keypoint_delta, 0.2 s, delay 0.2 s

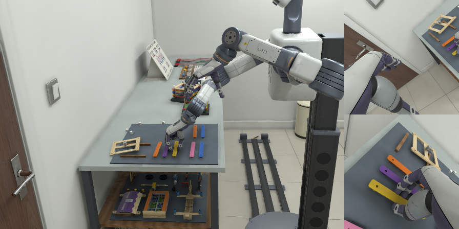R -27 737 1447, 0 100 0, -100 0 9, 15, tips 15 31 125, 24 61 126, 6 61 126, -10 40 63, -21 39 57. L 95 393 1172, 0 100 0, 98 0 -20, 96, tips 15 12 123, 21 -106 124, 4 -106 125, -13 -107 122, -28 -104 102. Base. Camera 761, -2 37 93, 100 6 0

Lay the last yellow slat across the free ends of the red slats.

R501469511485499502514499500t501505499i500498499m500498499r500500500l500500501 L500500500 B500500500
